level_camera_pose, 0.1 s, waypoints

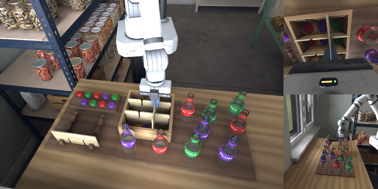R 25 584 494, 1 100 2, 98 0 -18, 3. Camera 702, -4 73 69, 100 5 0
R506646373501600502598500482003

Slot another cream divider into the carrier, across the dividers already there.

R506655374500600500598500482000
